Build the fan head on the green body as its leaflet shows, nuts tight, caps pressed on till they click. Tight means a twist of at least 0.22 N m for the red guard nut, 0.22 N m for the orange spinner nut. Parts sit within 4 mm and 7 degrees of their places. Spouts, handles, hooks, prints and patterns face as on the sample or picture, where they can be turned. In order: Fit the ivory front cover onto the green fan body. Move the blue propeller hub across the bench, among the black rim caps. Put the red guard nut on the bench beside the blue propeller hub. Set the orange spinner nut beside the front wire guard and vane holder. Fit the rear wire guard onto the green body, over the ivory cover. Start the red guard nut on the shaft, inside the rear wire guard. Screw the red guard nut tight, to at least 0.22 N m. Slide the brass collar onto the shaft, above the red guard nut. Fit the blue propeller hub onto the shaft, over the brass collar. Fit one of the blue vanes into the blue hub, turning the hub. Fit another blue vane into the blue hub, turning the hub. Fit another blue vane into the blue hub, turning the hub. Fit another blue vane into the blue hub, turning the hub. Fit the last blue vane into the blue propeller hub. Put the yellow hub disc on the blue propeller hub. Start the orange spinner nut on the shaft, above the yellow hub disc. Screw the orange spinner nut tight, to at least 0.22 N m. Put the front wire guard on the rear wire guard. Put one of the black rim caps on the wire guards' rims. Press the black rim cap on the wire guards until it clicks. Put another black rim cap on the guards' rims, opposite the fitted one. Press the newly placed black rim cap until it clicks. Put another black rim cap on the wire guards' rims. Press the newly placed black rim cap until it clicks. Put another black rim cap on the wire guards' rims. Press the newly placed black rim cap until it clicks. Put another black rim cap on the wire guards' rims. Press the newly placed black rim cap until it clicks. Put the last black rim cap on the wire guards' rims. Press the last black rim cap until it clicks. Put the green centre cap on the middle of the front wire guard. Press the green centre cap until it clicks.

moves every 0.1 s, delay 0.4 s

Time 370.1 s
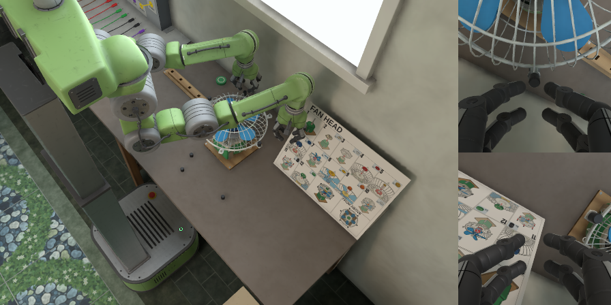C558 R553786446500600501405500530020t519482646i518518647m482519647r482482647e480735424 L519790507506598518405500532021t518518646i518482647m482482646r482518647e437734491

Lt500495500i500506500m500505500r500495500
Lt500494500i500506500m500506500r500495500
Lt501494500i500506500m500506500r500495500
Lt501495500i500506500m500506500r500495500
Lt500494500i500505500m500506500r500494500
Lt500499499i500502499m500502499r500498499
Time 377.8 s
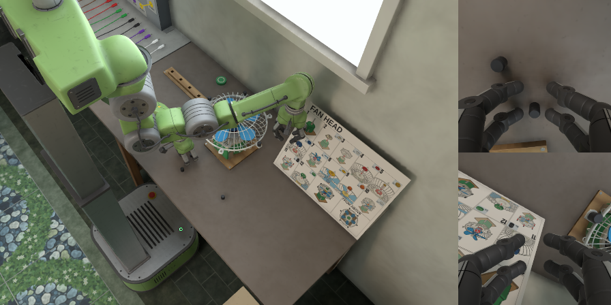C558 R553786446500600501405500530020t519482646i518518647m482519647r482482647e480735424 L461836456508600505448500585025t519520646i518480647m482479646r482521647e386760483

Lt500498499i500505498m500505498r500494498
Lt500493497i500510495m500512495r500487494
Lt500489495i500515492m500518492r500481491
Li500513493m500519491r500481490
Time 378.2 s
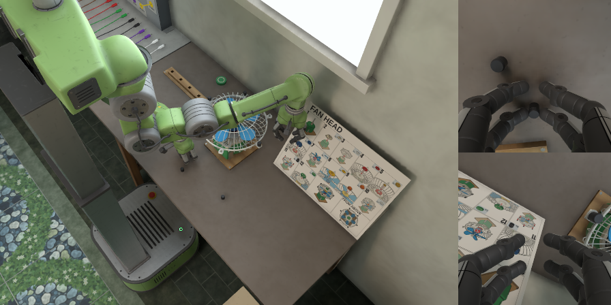C558 R553786446500600501405500530020t519482646i518518647m482519647r482482647e480735424 L461836456508600505448500585009t519512647i518487647m482485647r482514647e386760483

Lt500496498i500507497m500515493r500485493
Lt500503501i500497501m500505498r500495498
Lt500504501i500495502m500504499r500496499
hold
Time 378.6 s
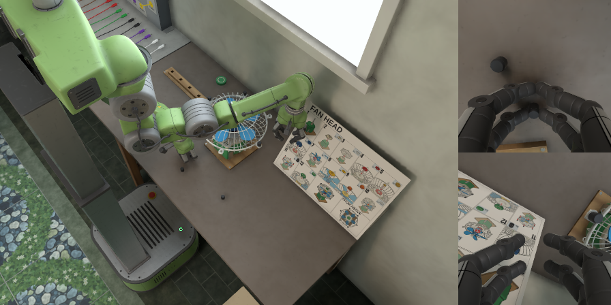C558 R553786446500600501405500530020t519482646i518518647m482519647r482482647e480735424 L461836456508600505448500585000t519506644i518495643m482487646r482512646e386760483

L499499500t500496498i500505498m500511495r500488495
L498495500t500490496i500513494m500519492r500481492
L497489499t500491496i500514494m500520491r500480491
L494480497t500496498i500507497m500515494r500484493
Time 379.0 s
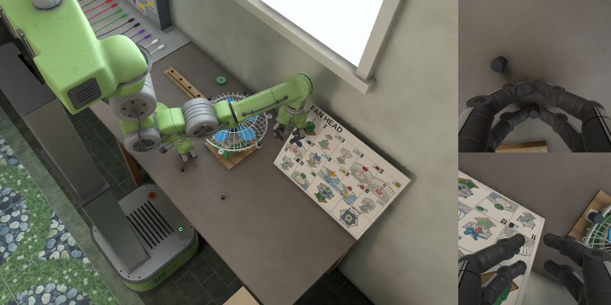C558 R553786446500600501405500530020t519482646i518518647m482519647r482482647e480735424 L461836456508600505448500585003t519510645i518491645m482486647r482513647e386760483

L490471496500502500500t500504501i500496501m500505498r500495498
L485457495500505500500i500495502m500504499r500496499
L481446496500508500500t500503501
L485439501500512500500t500497499i500504498m500511496r500488495
